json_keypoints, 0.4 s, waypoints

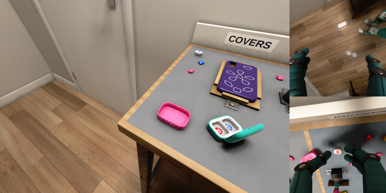R 333 -516 48, 2 1 -100, -66 -75 -2, 28, tips 0 -23 145, 12 22 146, -12 22 146. L 456 358 237, 0 0 -100, -90 -43 0, 126, tips 0 75 145, 12 -74 147, -12 -74 147. Base. Head -6 45. Camera 189 -8 194, 71 -7 -70, -10 -99 0
{"right": {"points": [330.9, -516.9, 168.2, 349.1, -498.1, 48.6, 316.9, -534.4, 47.9], "thumb": [0.0, -23.3, 145.4], "index": [11.5, 22.3, 146.3], "middle": [-11.5, 22.3, 146.3]}, "left": {"points": [455.5, 357.7, 356.7, 390.1, 326.2, 236.5, 522.0, 389.0, 237.0], "thumb": [0.0, 75.1, 145.5], "index": [11.5, -74.1, 146.5], "middle": [-11.5, -74.1, 146.5]}, "base": [0.0, 0.0, 0.000], "head": [-0.101, 0.781]}

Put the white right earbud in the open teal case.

{"right": {"points": [329.9, -513.4, 168.9, 336.3, -488.7, 49.1, 328.4, -537.3, 48.8], "index": [11.5, 22.6, 146.3], "middle": [-11.5, 22.6, 146.3]}, "left": {"points": [455.5, 357.7, 356.8, 390.1, 326.2, 236.5, 522.1, 389.0, 237.0]}, "base": [-0.1, -0.1, 0.000], "head": [-0.099, 0.780]}
